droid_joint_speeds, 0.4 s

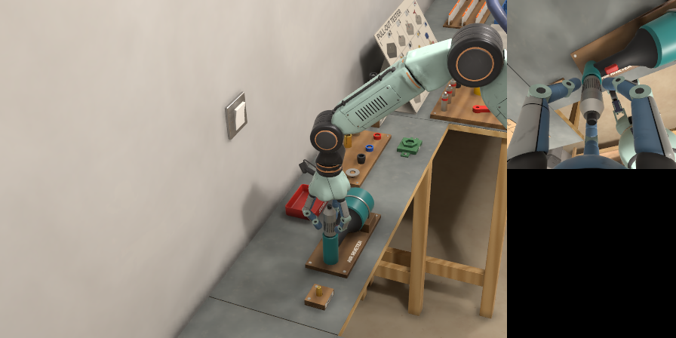R joints -20 27 95 -4 50 159, 480 173 952, 1 0 -100, -73 -68 -1, 38, tips 0 -27 146, 23 14 147, -23 13 146. Torso joints 263. Base. Camera -221 1320 1983, 52 -66 -54, -81 -58 -8

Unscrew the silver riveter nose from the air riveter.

[0.00, 0.01, -0.01, -0.01, 0.01, 0.34, 0.73, 0.000, 0.000, 0.000, 0.000, 0.000, 0.000, 0.000, 0.000, 0.000, 0.000, 0.000, 0.000, 0.000]
